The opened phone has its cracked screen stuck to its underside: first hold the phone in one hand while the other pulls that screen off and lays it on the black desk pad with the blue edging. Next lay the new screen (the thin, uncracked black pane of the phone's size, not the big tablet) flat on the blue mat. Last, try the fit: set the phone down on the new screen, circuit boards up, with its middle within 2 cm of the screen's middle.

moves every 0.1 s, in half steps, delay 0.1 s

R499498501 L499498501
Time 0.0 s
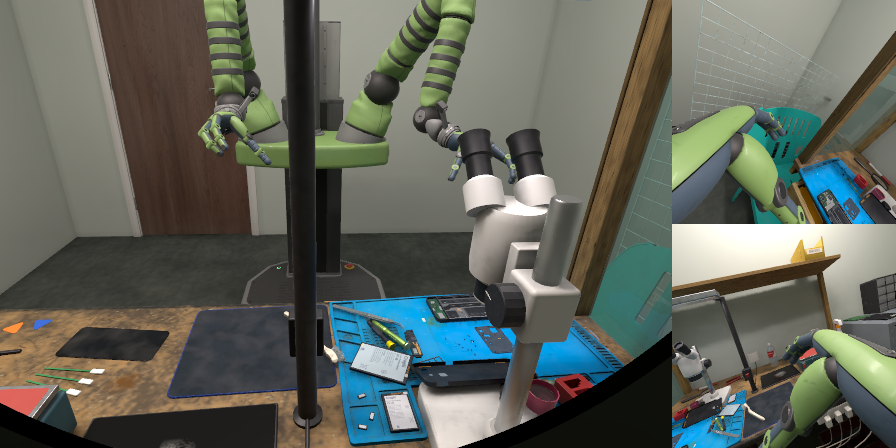C524 R449547451556555438450463422118t515472641i523610644m506610644e422438530 L583561467495554416401505509118t515527641i523390644m506390644e577446542

R499502501 L499502501
R499514501e501516499 L499512501e500516500
R500530503e500532500 L499528501e500532500
R500546503e500548497 L500546503e500548497
R500558503e506558489 L500558503e501560489
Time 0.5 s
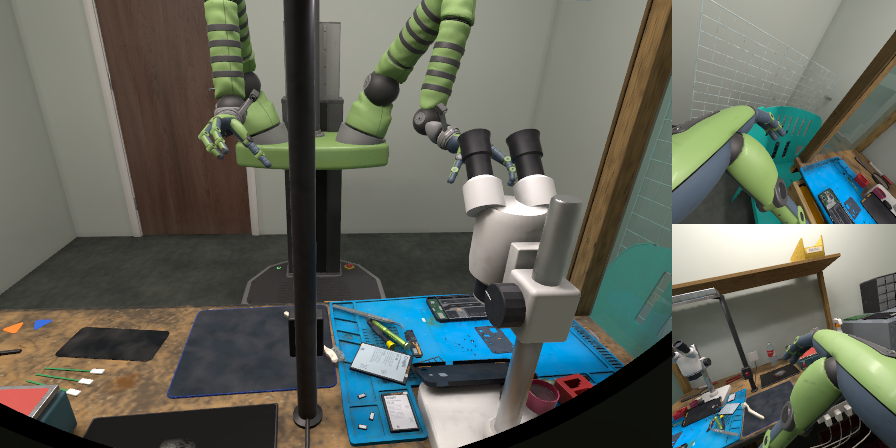C524 R449550451556555438450463422118t515472641i523610644m506610644e422442529 L583565467495554416401505509118t515527641i523390644m506390644e577451541

R499558501e506558489 L500558503e502560490
R499554501e503556495 L499554501e500556494
R499550501e500554497 L499550501e500554497
R498550504e500552497 L499548501e499552499
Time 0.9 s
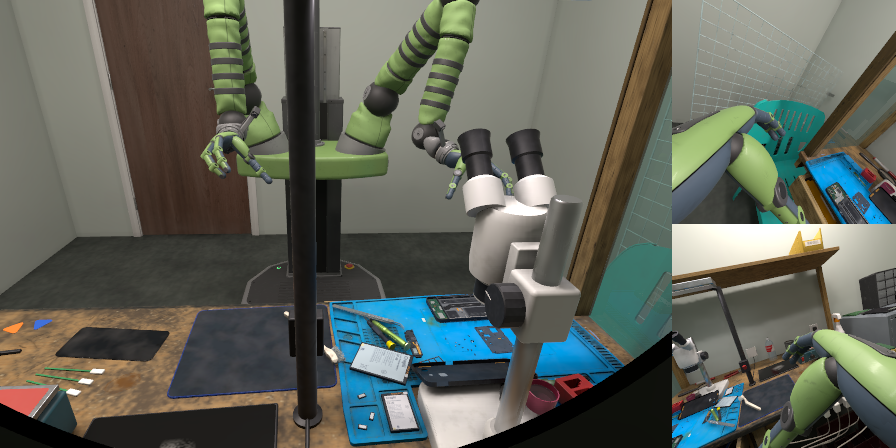C524 R449560451556555438450463422118t515472641i523610644m506610644e423452528 L583575467495554416401505509118t515527641i523390644m506390644e577461540

R499548501e500552500 L499548501e500550500
R499548501e500550500 L500546503e499550501
R499548501e500550500 L500548503e500550500
R500548503e500550500 L500546503e500550500
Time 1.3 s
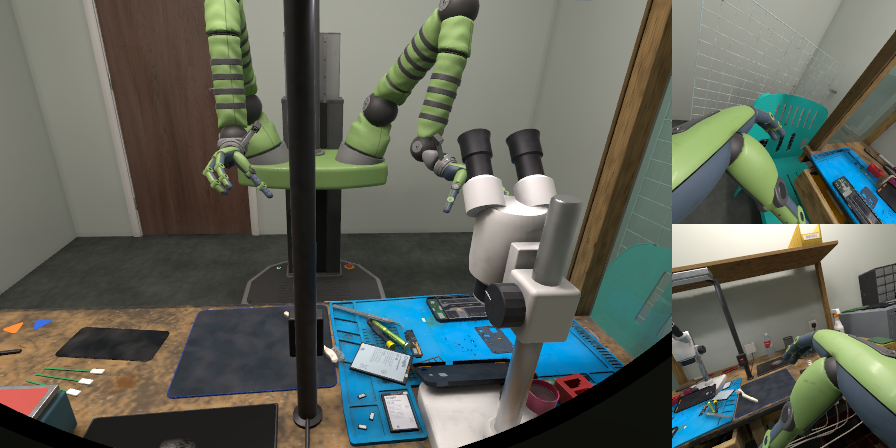C524 R449568451556555438450463422118t515472641i523610644m506610644e423459528 L583583467495554416401505509118t515527641i523390644m506390644e577467540

R500544503e498548504 L499542501e500548503
R500532503e494538514 L499532501e498538513
hold
hold
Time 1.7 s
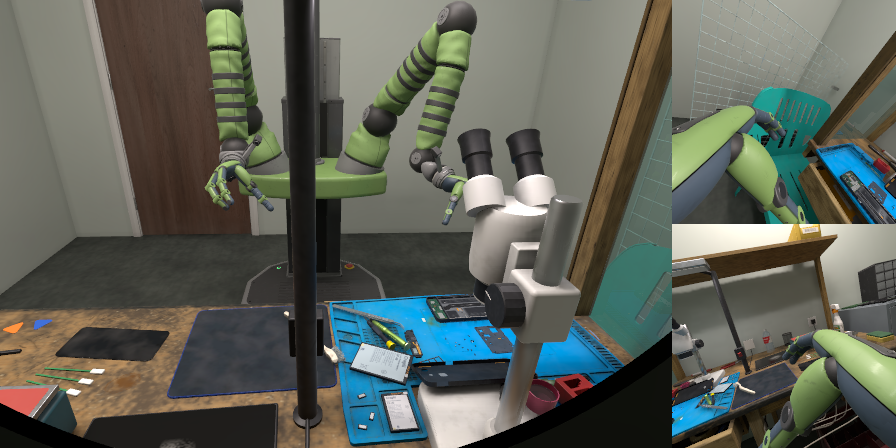C524 R449576451556555438450463422118t515472641i523610644m506610644e422467529 L583591467495554416401505509118t515527641i523390644m506390644e577475541

hold
hold
hold
hold
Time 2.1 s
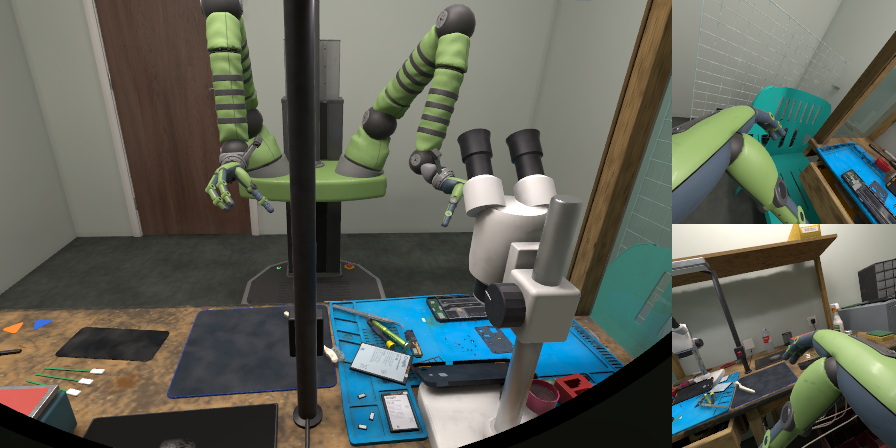C524 R449577451556555438450463422118t515472641i523610644m506610644e422468530 L583591467495554416401505509118t515527641i523390644m506390644e577476542

R513500494498496504500t500503501i500497500m500497500 L500496492500506494500t500497501i500503500m500503500
R531500483498492510500t500508502i500491500m500491500 L503494479503514489500t500492502i500509500m500509500
R554500470496486517500t500510502i500488500m500488500 L505490466507524481500t500490502i500512500m500512500
R570500461496482522500t500510503i500488500m500488500 L504488456510530475500t500491503i500512500m500512500
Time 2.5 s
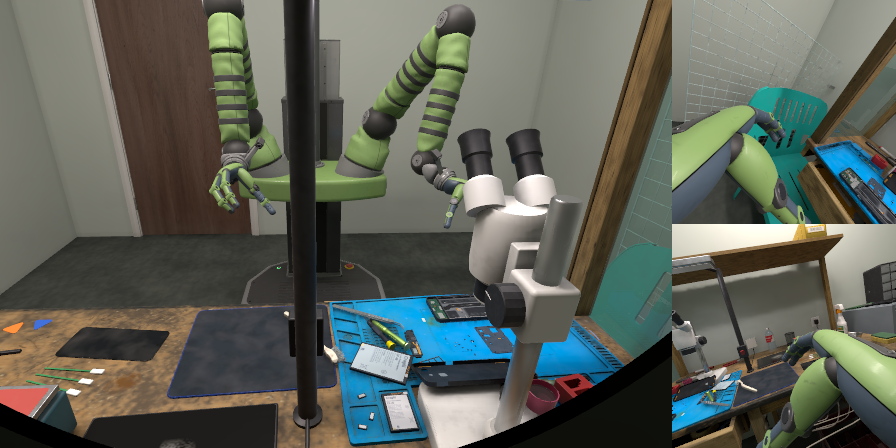C524 R452577449556557439454461421111t515478643i523604644m506604644e423468530 L583591465493555417401509514111t515522643i523396644m506396644e577476542

R583500455496478525500t500511501i500488500m500488500 L505486452510534472500t500490501i500512500m500512500
R589502452494478527500t500510500i500488500m500488500 L506486449510536472500t500491500i500512500m500512500
R592500453494476527500i500488500m500488500e557514495 L506486449510536472500i500512500m500512500
R590500454494476527500t500505500i500488500m500488500e558516496 L504486448510536472500t500495499i500512500m500512500
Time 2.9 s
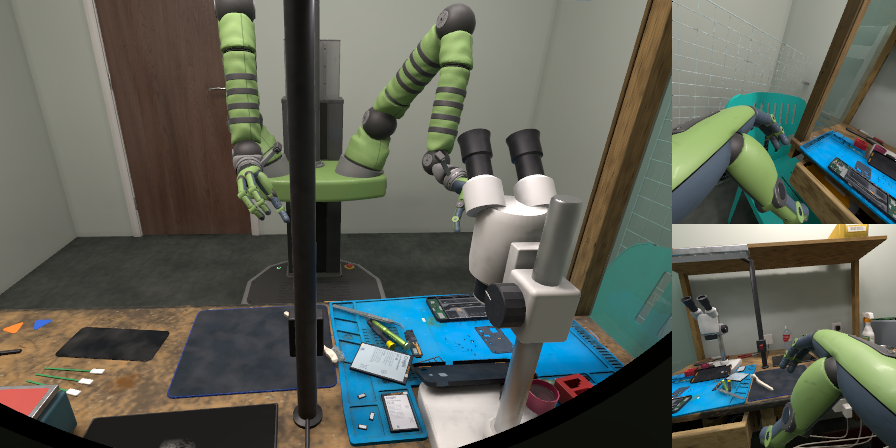C524 R466578441554564445470453417082t515491644i523588644m506588644e430470529 L584589456486562422409523534083t515510644i523412644m506412644e577476542

R589500452496476528500t500503498i500488500m500488500 L504486448511536471500t500497498i500512500m500512500
R589500452494478527500t500508499i500488500m500488500 L504486448510536469500t500491500i500512500m500512500
R589500452494478527500t500508501i500488500m500488500 L504484448509536471500t500491501i500512500m500512500
R589500452494478527500t500509501i500488500m500488500 L501486448510536472500t500491501i500512500m500512500
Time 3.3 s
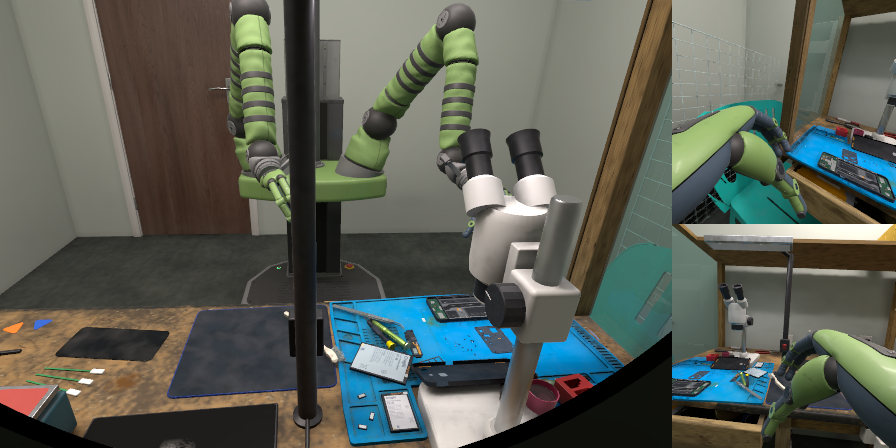C524 R484579432550572451493447415058t515497644i523570644m506571644e442473527 L585588446482570431426536557059t515503645i523430644m506429644e577476543

R590500451493476528500t500512502i500488500m500488500 L503486449510534472500t500490501i500512500m500512500
R592500453494476529500t500512501i500495500m500495500 L503486449510534472500t500488502i500505500m500505500
R590500451494476527500t500512501i500496500m500496500e552534489 L504484448509534471500t500488501i500504500m500504500
R589500452494478527500t500512501m500498500e550536487 L503484446509536471500t500488501m500502500
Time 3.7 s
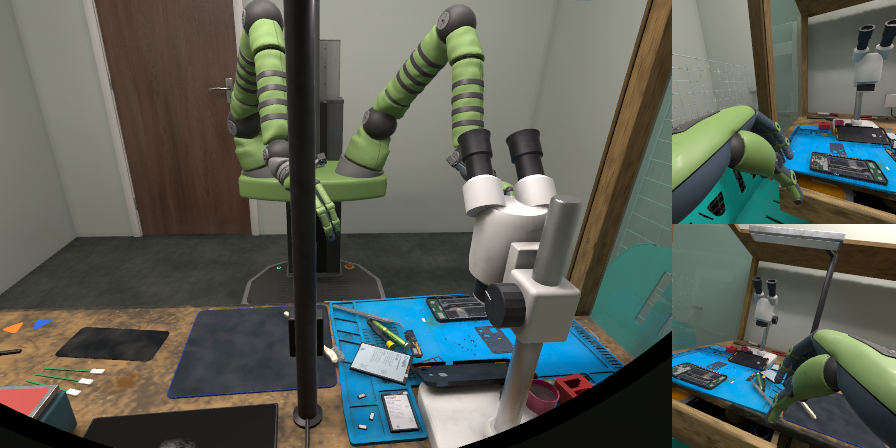C524 R497579424544578455512445417036t515510646i523560644m506561644e448477526 L585586438480576438444543571037t515491646i523440644m506439644e577476542

R590502454494478527500i500499500m500499500e546540483 L501484448511536471500t500489500
R590500454494476527500t500506501i499495499m500497499e539542478 L501486448511536471500t500498500i500503499m500502499
R590502454494476527500t500501500i500499500m500499500e535548474 L501486448510536472500t500491501i499507498m500504499
R588504451494478527500t500503499i500501500 L500486446510536472500t500496500i500499500m501500500
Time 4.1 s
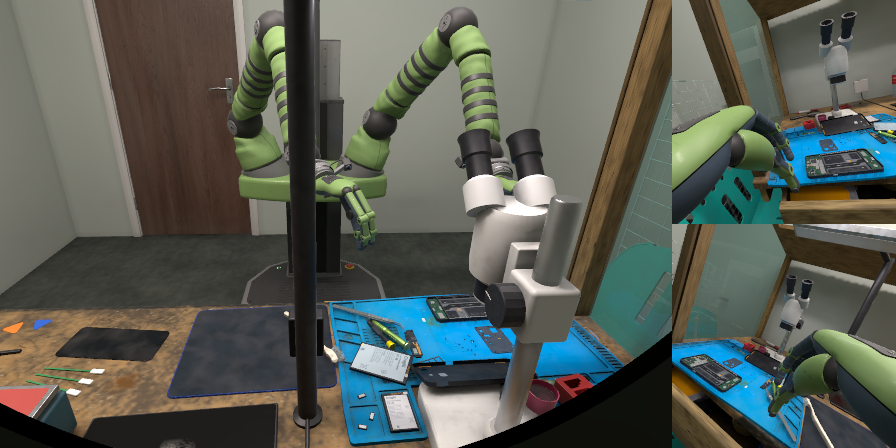C524 R515580414536584459535447423022t515520647i523556644m506558643e458485522 L586584428482584449472545585021t515480647i523444643m506443643e579479540

R583510455496482522500 L499484448510536472500t500493500i500502499m500501499
R575516457496484517500t500501500i500500499 L499484448510534472500t500501499i500496501m500498501
R560522462497490511500t499501500i501500500 L500486449510534472500t499501500i500498501
R550526469497492508500i500500501 L501490450509532474500e514534474
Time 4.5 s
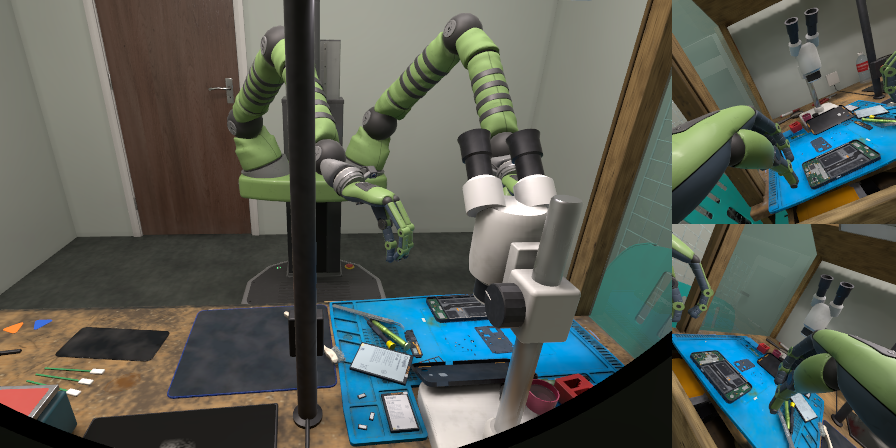C524 R527583407530587461548451427021t515522647i523558643m506558644e461492518 L586583420486589457495543590018t515476647i523443643m506443643e581482538

R543530473i500501501 L503506446507528475500e505540461
R540534472t500501500 L502524442505522479500e496550445
R537538472 L500544441504516486500
R537540472 L502556445
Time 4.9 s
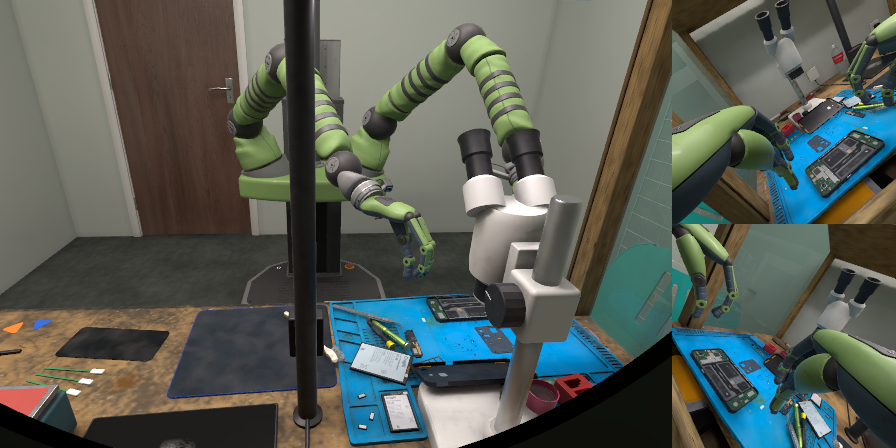C524 R535589402528588461551452429020t515523647i523559644m506558644e464502513 L587585411492592463515538591020t515477647i523442644m506442644e583488533

R532536476 L501556453
R528530480 L501550462
R518518487 L501534475
R509508495
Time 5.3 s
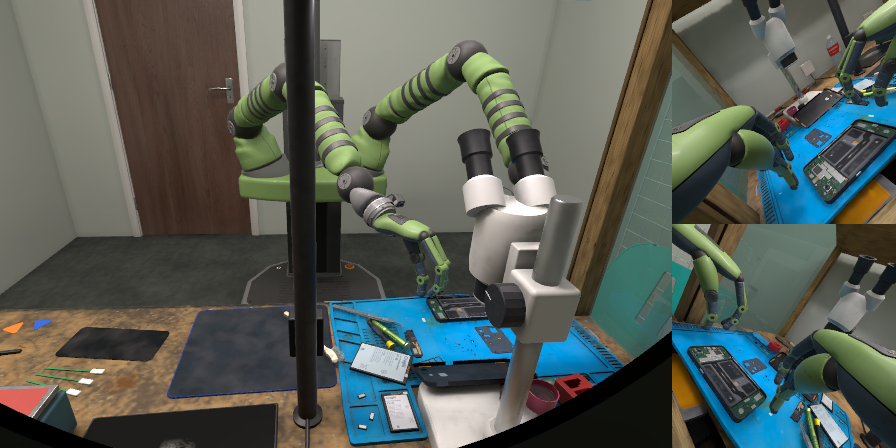C524 R541596397528588461551452429020t515523647i523559644m506558644e467514508 L587596402493593463518537591020t515477647i523442644m506442644e582500522

hold
hold
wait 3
R497496503 L497496503
R497494503 L496494504
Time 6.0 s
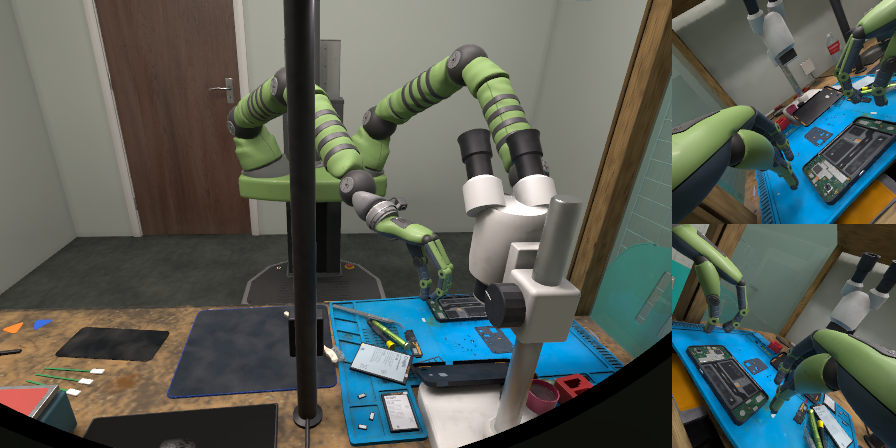C524 R541596397528588461551452429020t515523647i523559644m506558644e468515508 L588596401493593463518538591020t515477647i523442644m506442644e582501522

hold
R497496503
hold
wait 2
R501512507 L495512507
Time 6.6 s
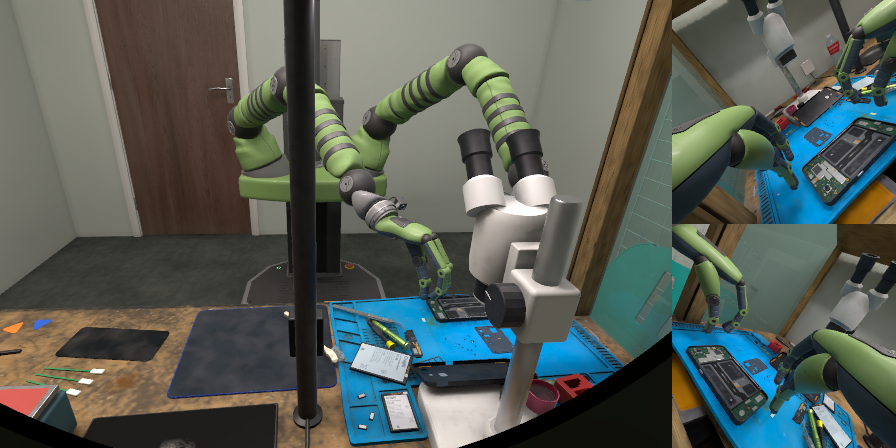C524 R541596397528587461551452429020t515523647i523559644m506558644e467515508 L587596402493593463518538591020t515477647i523442644m506442644e582500522

R502526511 L492526510
R505538514 L489538512
R508534515 L487536512
R511522512 L483524508
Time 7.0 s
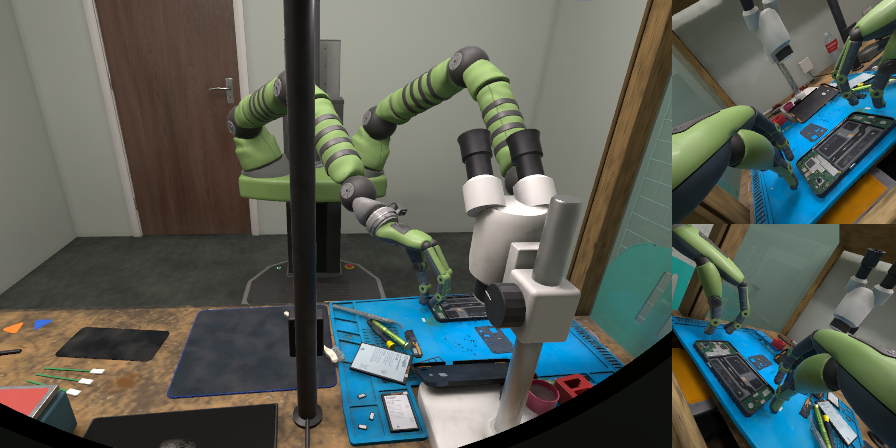C524 R542601399528587461551452429020t515523647i523559644m506558644e470517509 L586601403493593463518538591020t515477647i523442644m506442644e584503522

R514510509 L480510505
R511494503 L484494501
R507488505 L489486502
R504486510 L492484510t501499500
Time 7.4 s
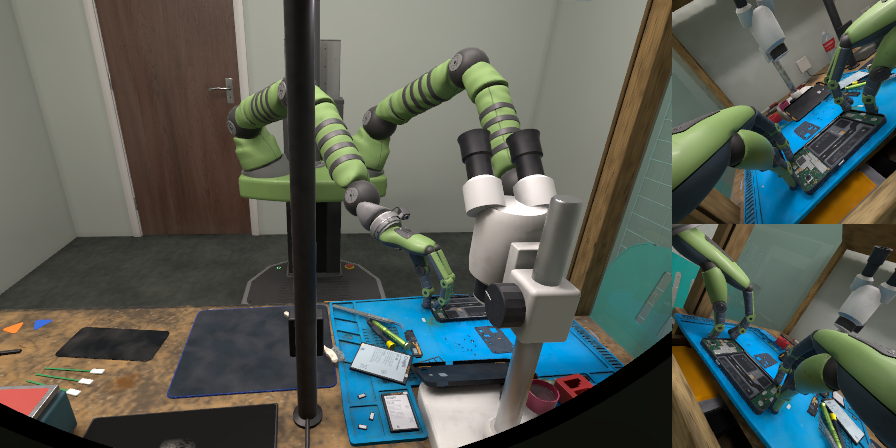C524 R544602399528588461551452429021t514523646i523559644m506558644e472518510 L584603403493593463518538591021t513477647i523442644m506442644e583503521

R500486518t502501500 L493488517t502499500
R499490525 L492492524
R496494525t503502500 L493496525t503498500
R497500521 L492500521t504497500
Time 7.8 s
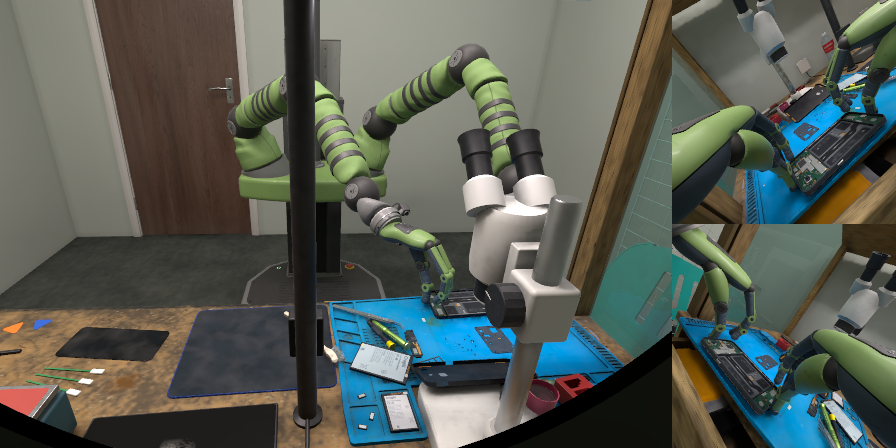C524 R544601402528588461551452429021t513522646i523559644m506558644e473515512 L583601406493593463518538591022t513478647i523442644m506442644e583500523

R499504517t503502500 L493506517
R499506511t503502500 Lt504497500
L494502505
Rt504502500
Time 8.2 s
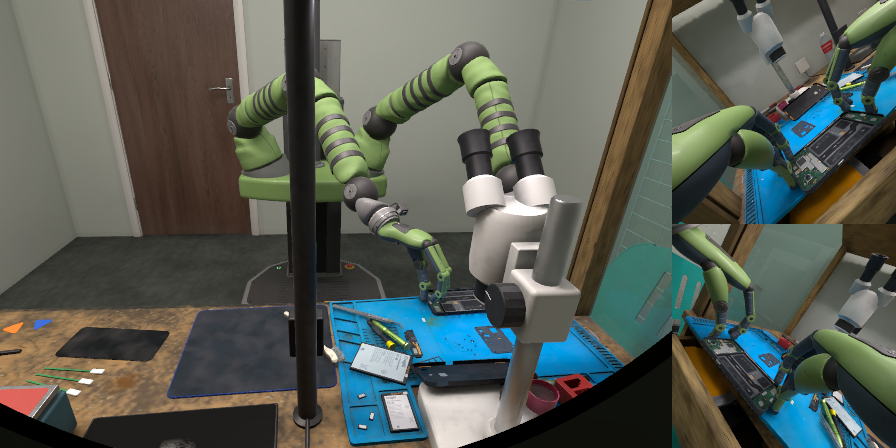C524 R543602404528588461551452429020t514523646i523559644m506558644e474514513 L583602408493593463518537591020t514477646i523442644m506442644e583499524

Rt504502500 Lt504498500
hold
R501496501t504502500
R494494503 L501496501t504499500
R487490501 L507492502t504501500i500498500m500498500
R484470501 L508474503t504508500i500492500m500492500
R482448500t502499500i500502499m500503500 L501456501t502516499i500487500m500487500
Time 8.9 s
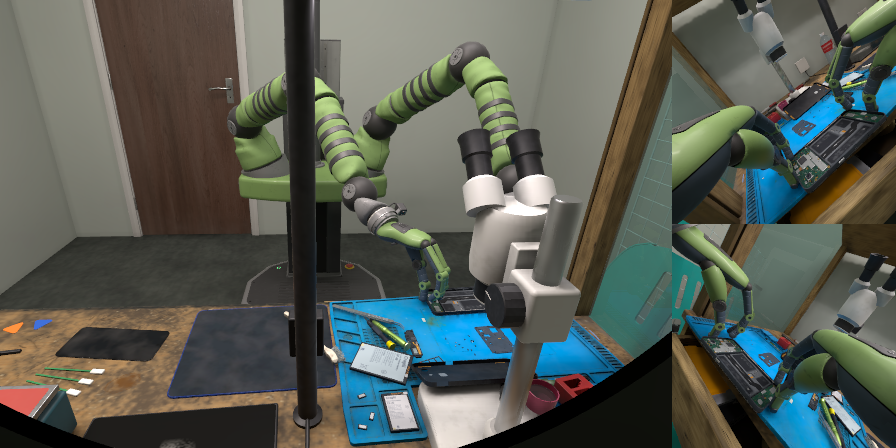C524 R543602404528588461551452429019t516524647i523559644m506558644e474513513 L584602408493593463518537591020t516476647i523442644m506441644e584499524

R462428499500496500500t500491500i500507500m500508500 L486452502501496501500t500522498i500484500m500485500
R434422498500490500500t498488500i500509500m500510500e416434481 L469464501503492500500t497520498i500483500m500484500
R402430496501486501500t497490500i500507500e379432466 L456482499503488500500t497518497i500483500m500483500
R385442498501482501500e351440459 L452494500504486499500t498516497i500483499m500482499
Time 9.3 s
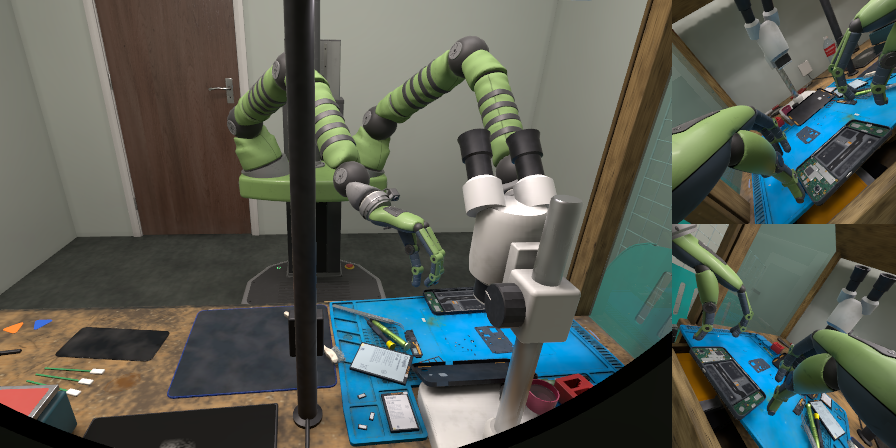C524 R535590404529587461553451431036t517516647i523566644m506567644e461501511 L582595408494593464515537592063t517499645i523420644m506421644e581494526

R375452499501480501500e334456456 L450502499504486499500i500489500
R371456500501478501500e327470459 L450504499504486499500i500494500m500494500
R373458499501478501500e332482468 L450504499503486500500
R374458497501478501500e366482486 L452504500503488500500
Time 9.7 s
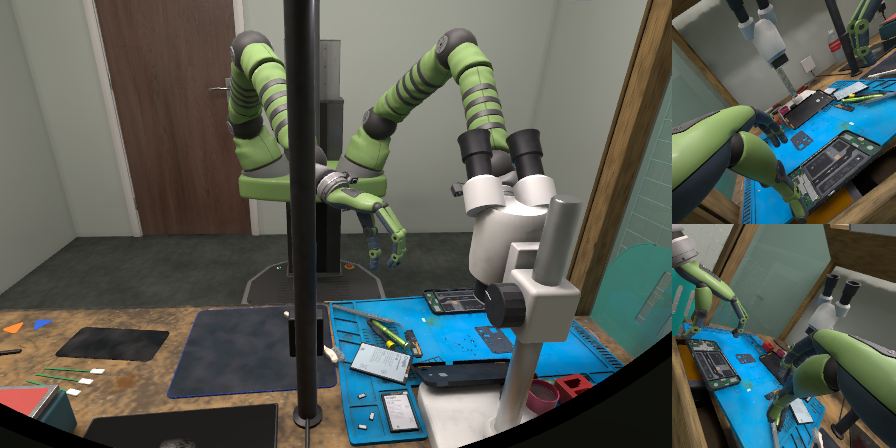C524 R514582404532588465562453437041t515513647i523568644m506569644e433494505 L574596408497594466508535594091t515512643i523406644m506406644e570490523

R374460497503480500500e404480500 L453504499503488500500
R373460499504478502500 L453502499504486499500
R370464501504478502500 L450502499504486499500
R368464500503478503500 L450504499504486499500
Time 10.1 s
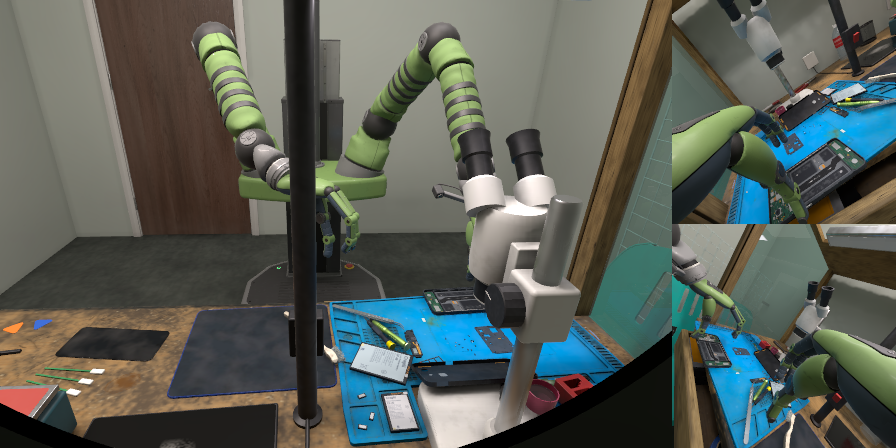C524 R493575403536588470569453445041t515513647i523568644m506569644e418490507 L566597408499595467500533595091t515512643i523406644m506406644e557488519

R370462499503480503500 L453504499504486499500
R371460497503480503500 L453504499503486500500
R373460499503480503500 L453502499503488500500
R373460499503478503500 L456502499501488499500
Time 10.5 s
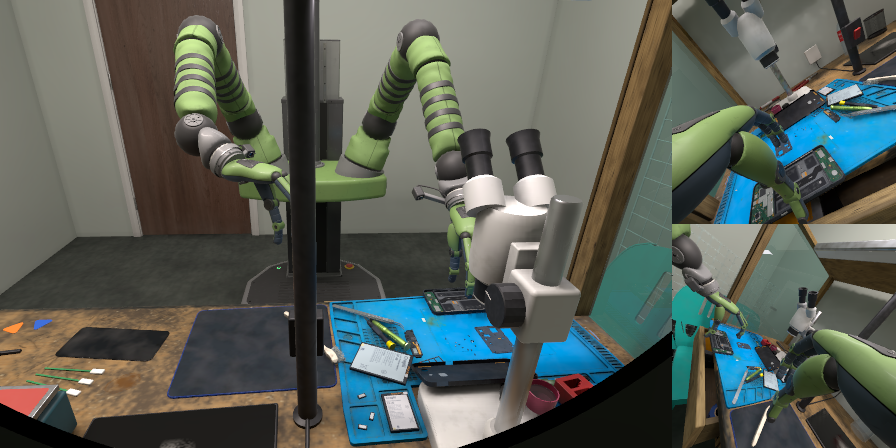C524 R473569403538589475576455453041t515513647i523568644m506569644e412488508 L559598407501595470493530595091t515512643i523406644m506406644e546487517

R373460499501478501500 L470500500501492499500
R373460499501480501500 L484498501
R374460497501480501500
R380460498503480503500 L499498501
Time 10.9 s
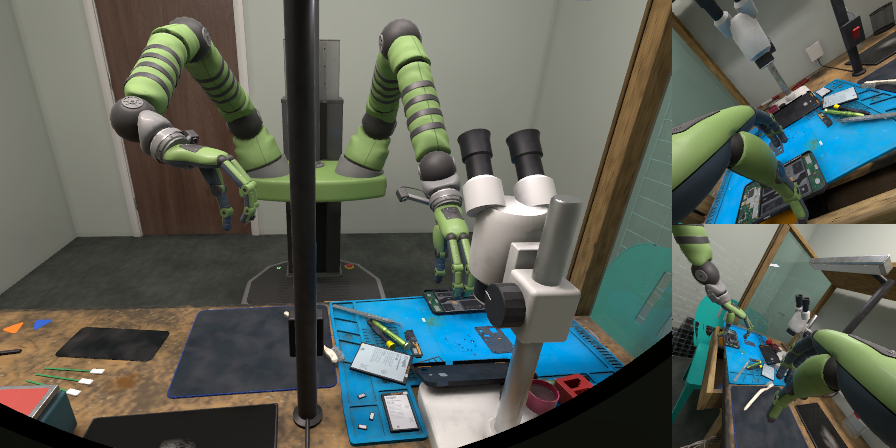C524 R451563403539590481582456462041t515513647i523568644m506569644e404489508 L553598407503596471488530595091t515512643i523406644m506406644e536488516

R397468499503482503500
R419474500501486501500
R453484502
hold
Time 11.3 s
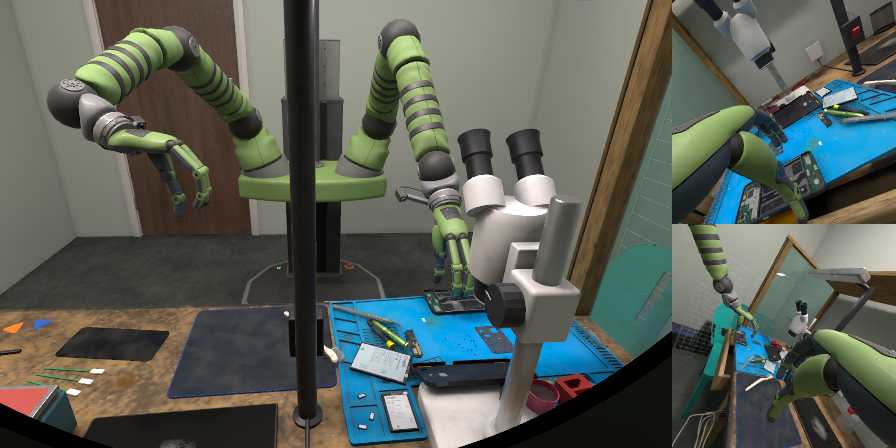C524 R432557403540591486586458471041t515513647i523568644m506569644e398495506 L553598407503596471488530595091t515512643i523406644m506406644e536488516

R496496501
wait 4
L501498501
R504498502 L503500503
hold
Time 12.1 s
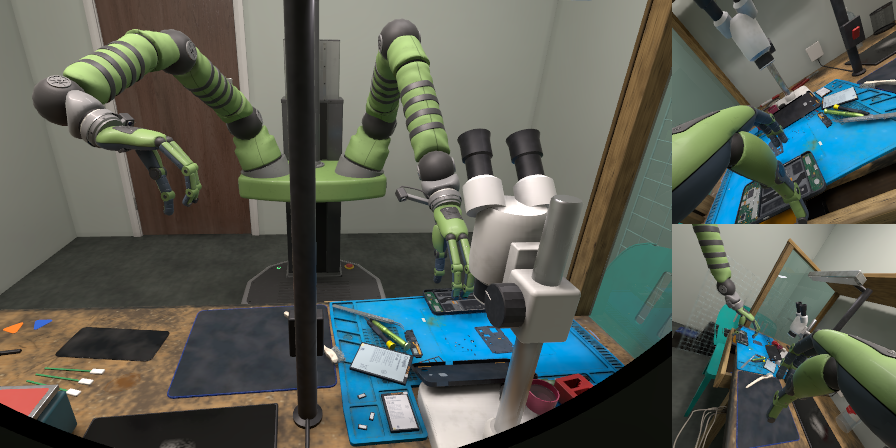C524 R429556403540591487586458472041t515513647i523568644m506569644e397496505 L553598407503596471488530595091t515512643i523406644m506406644e536488516

hold
hold
hold
L500512500
L500524500
